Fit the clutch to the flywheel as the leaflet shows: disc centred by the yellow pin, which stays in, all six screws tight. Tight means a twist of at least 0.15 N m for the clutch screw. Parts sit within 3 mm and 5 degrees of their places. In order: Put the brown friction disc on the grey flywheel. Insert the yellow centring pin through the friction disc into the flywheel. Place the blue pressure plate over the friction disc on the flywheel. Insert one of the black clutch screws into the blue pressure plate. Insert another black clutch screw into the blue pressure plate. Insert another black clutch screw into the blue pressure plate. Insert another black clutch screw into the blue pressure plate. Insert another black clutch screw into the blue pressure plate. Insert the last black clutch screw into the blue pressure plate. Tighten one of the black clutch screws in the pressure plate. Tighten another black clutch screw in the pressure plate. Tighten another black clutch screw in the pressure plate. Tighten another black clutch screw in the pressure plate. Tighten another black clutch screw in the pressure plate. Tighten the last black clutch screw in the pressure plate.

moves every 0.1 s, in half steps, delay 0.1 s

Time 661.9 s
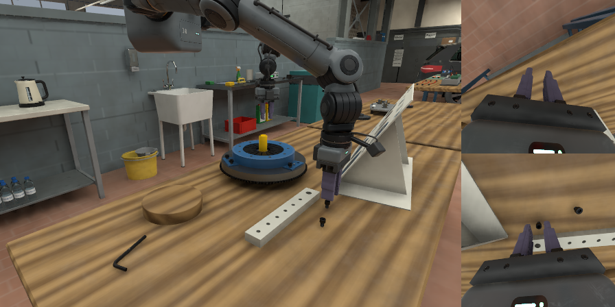C519 R561580396499600500437500422025e501469413 L541562541500600500599500515025e553458604

R500520500
R500512500
hold
hold
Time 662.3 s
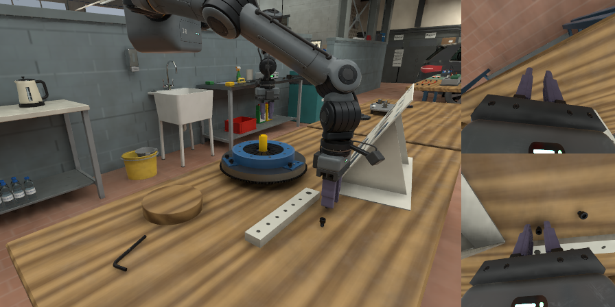C519 R561585395500600500438500421025e502473416 L541562541500600500599500515025e553458604

R500500500
hold
R500500500500500500475
hold
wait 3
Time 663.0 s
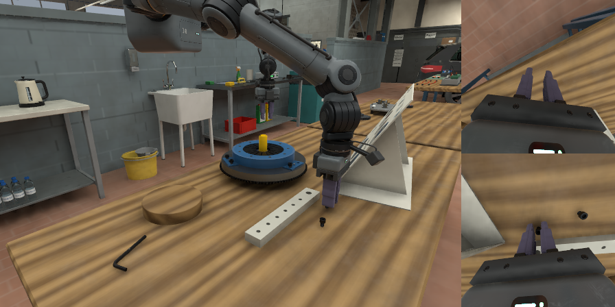C519 R561585395500600500438500421012e502473416 L541562541499600500599501515025e553458604

hold
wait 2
R499490502
R500478504
R498460514500496500500
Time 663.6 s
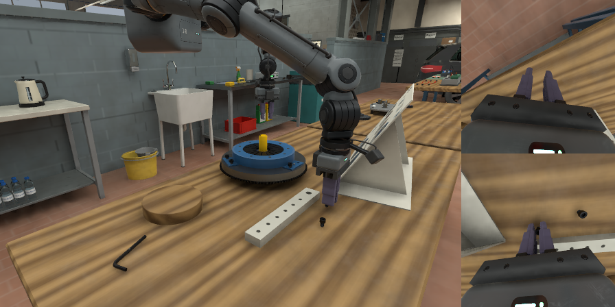C519 R561584395500600500438500421012e502472415 L541562541499600500599501515025e553458604

R494446530500492500500
R490434550502486501500
R486432568502480501500
R484440582500476500500
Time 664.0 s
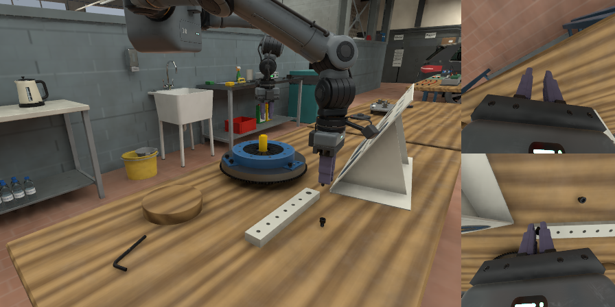C519 R560571404500600500445500416012e497463408 L541562541499600500599501515025e553458604

R482452594500472500500
R479470600501470503500
R479488600501472503500
R484508589502476501500
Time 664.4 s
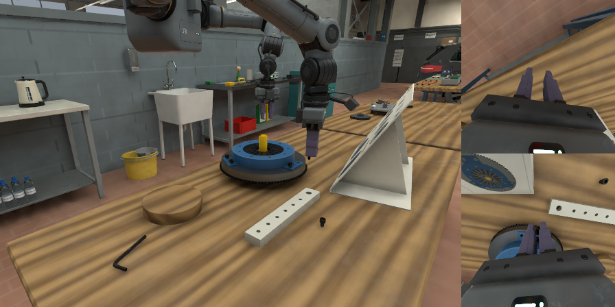C519 R556562424500600500464500407012e495455405 L541562541499600500599501515025e553458604

R485522570502480501500
R490528544500486500500
R495530522
R499528508500498500500
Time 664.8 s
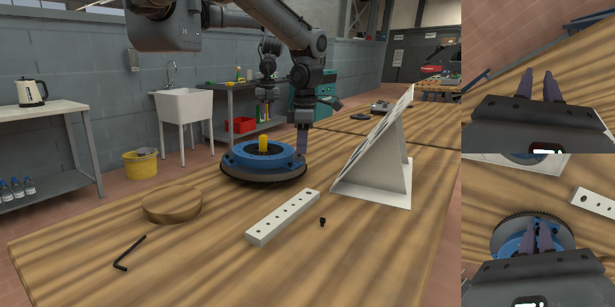C519 R553565437500600500476500403012e498456408 L541562541499600500599501515025e553458604

R499524502
R500520500500506500500
R501516498501514498500
R501512498501532498500
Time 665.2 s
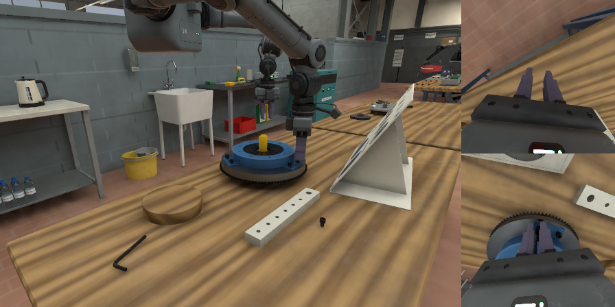C519 R553571438500600500474500404012e499460410 L541562541500600500599500515025e553458604

R497510497500548500500
R499504497500556500500
R498506499500558500500e495510496
R498506499500546500500
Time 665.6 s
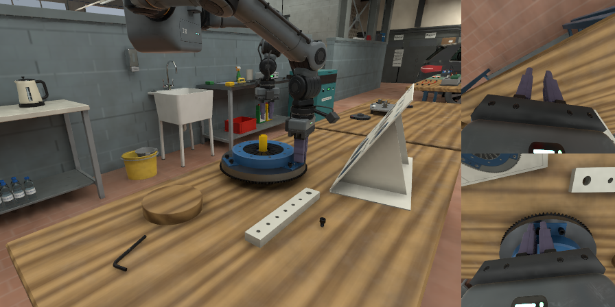C519 R553572438501600500441500419012e498463409 L541562541499600500599501515025e553458604

R498504499500530500500
R498504499500516500500
hold
hold
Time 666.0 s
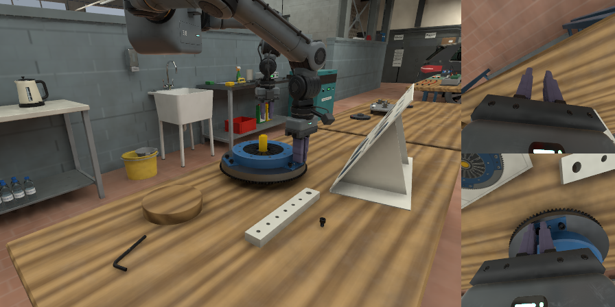C519 R553572438501600500426500432012e497464408 L541562541500600500599500515025e553458605

R500506500500500500514
hold
hold
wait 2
R498502499
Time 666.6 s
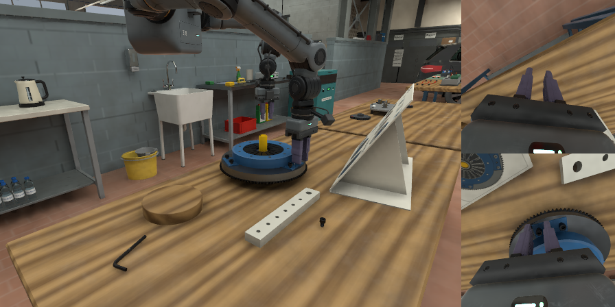C519 R553573438501600500426500433025e497464408 L541562541500600500599500515025e553458605

hold
hold
R498490499
R496478498500498500500
R501460494500496500500
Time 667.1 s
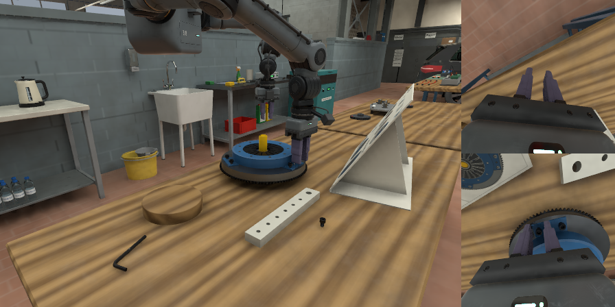C519 R553572438500600500426500433026e497464408 L541562541500600500599500515025e553458605

R501450483499490502500
R501456461500478500500
R501472437500464500500
R499494410500450500500e480480481
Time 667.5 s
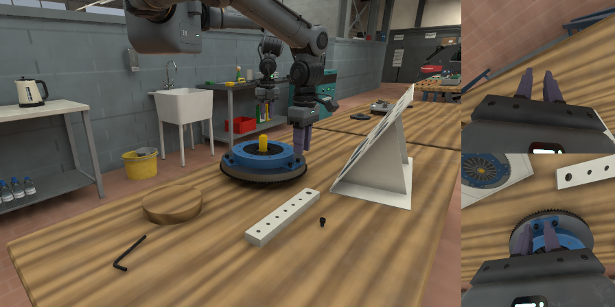C519 R553563433501600500433500426026e494458405 L541562541500600500599500515025e553458605

R501512392500438500500e482482486
R500524383500434500500e489496489
R501528381500432500500
R500534383500432500500e502520501
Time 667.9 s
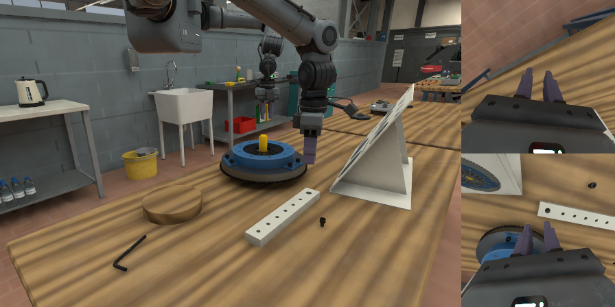C519 R553564411500600500470500404026e491455402 L541562541499600500599501515025e553458604

R502538388500434500500e503540508
R499542400498440499500e508548512
R499546415498450499500e517552522
R501546442500466500500
